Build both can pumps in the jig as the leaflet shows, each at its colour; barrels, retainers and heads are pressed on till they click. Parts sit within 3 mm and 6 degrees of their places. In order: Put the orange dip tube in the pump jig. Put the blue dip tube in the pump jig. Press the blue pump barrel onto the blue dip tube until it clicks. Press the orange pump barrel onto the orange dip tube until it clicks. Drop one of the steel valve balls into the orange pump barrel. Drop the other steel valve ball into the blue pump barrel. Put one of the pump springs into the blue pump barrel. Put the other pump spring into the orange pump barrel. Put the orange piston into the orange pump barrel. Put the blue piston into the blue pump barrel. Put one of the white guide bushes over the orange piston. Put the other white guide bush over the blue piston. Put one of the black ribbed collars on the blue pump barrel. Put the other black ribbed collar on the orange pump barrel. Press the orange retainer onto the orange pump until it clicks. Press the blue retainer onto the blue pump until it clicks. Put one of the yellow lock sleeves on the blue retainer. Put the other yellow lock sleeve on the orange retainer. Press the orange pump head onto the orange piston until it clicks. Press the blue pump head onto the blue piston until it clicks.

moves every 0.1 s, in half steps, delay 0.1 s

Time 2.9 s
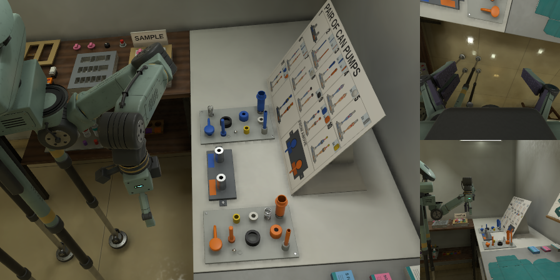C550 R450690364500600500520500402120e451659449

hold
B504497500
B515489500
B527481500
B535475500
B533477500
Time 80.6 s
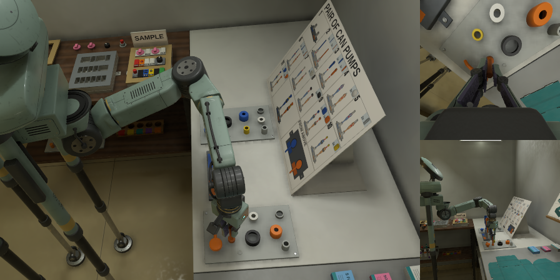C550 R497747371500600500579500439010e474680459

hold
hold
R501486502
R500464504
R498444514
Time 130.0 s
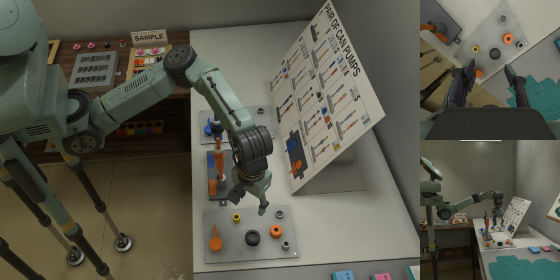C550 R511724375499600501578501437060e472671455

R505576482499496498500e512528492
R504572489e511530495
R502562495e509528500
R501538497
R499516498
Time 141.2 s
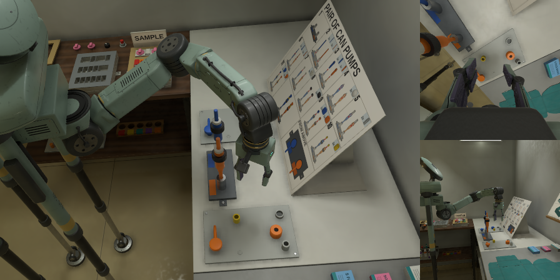C550 R517715390499600500588501453055e469669462

R551584444499490498500e534542443
R548586448499490498500e529542446
R538576459e522538458
R523562475499496498500
R512540488
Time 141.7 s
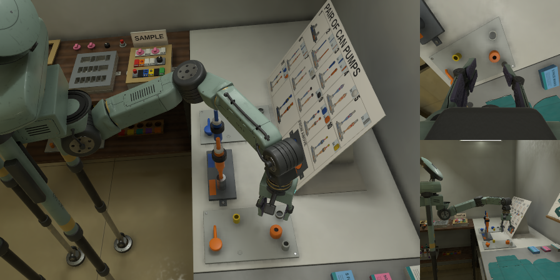C550 R528735377499600500592501460055e476678450

hold
R502502499
R500498500499500498500
hold
hold
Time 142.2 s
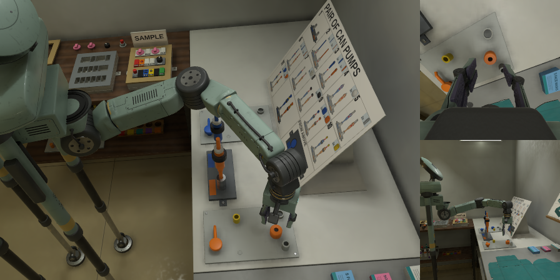C550 R530740376500600500592500461055e477681449

R500500500e496482497
Re489456492
Re486440485
Re482438482
Re482440477
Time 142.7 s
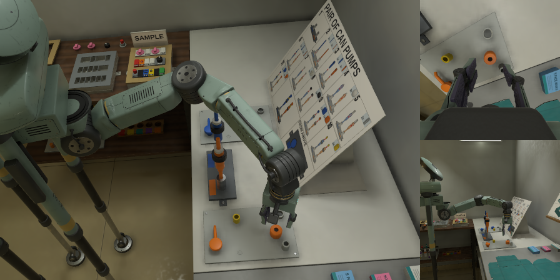C550 R530740376500600500592500461055e475673447

Re481444474
Re481450471
Re481456471
hold
hold
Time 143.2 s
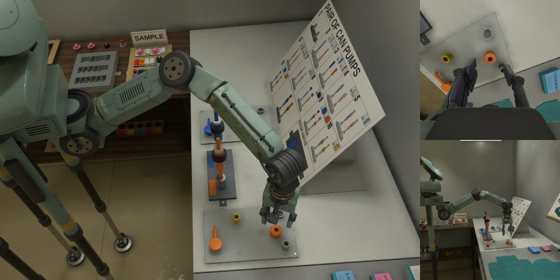C550 R530740376500600500592500461055e470658440

hold
R501518502500500500495
R502540499e516532510
R502560499e525554519
R500566500e526564521
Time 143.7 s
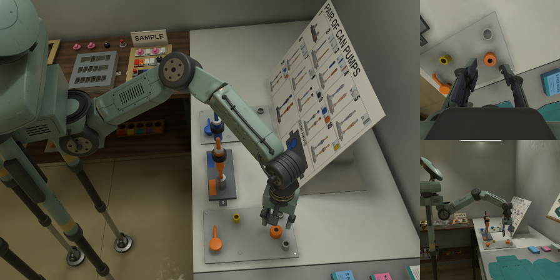C550 R530744376500600500592500461050e471661440

R500554500e520554517
R500540500e512534510
R500520500
hold
hold
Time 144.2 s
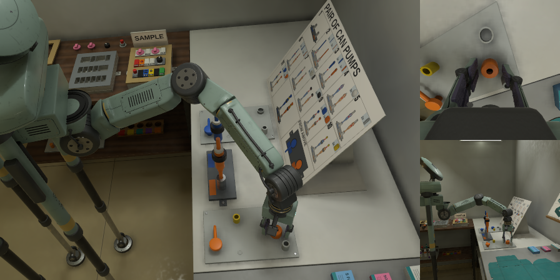C550 R530757376500600500592500461050e475672443

hold
hold
R500500500500500500470
hold
hold
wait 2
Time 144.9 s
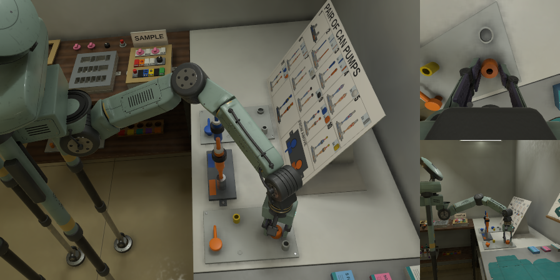C550 R530757376500600500592500461035e475672444

hold
hold
hold
R500488500
R498468501e499502512
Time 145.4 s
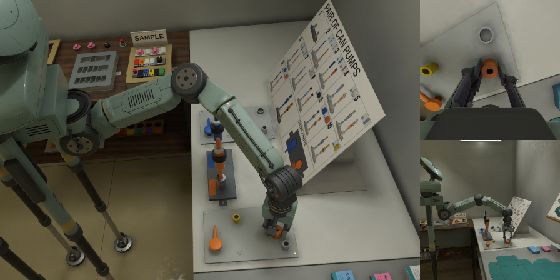C550 R530757376500600500592500461034e475672444

R494446505e498504523
R490430512e494500529
R485418519e493498535
R478416524e491498540
R473418531e487490542
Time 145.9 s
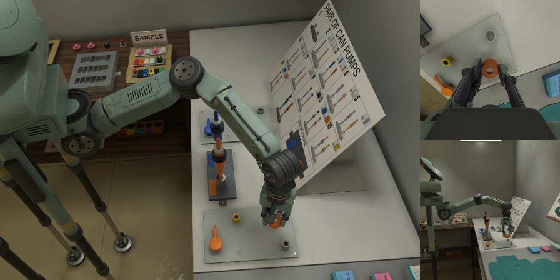C550 R527739379501600500592499461034e473672452

R465418537e482486545
R461418544e479488548
R458416547
R457422548
R451422551
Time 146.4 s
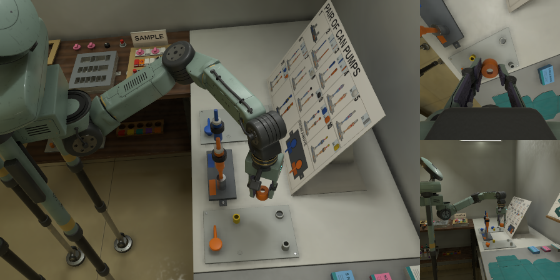C550 R519718388501600500592499461034e468668463

R450426553e456460546
R451430555
R449432556e462484545
R448434557e469500546
R449442556
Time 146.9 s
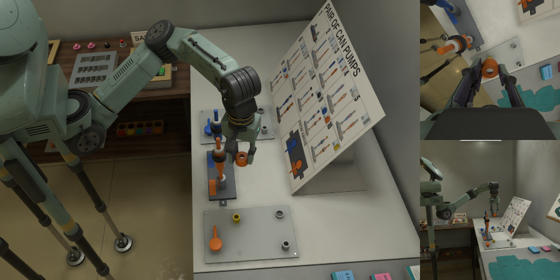C550 R504696405501600500592499461034e455660479

R452456552
R459474544
R467492536
R477512525
R485532514
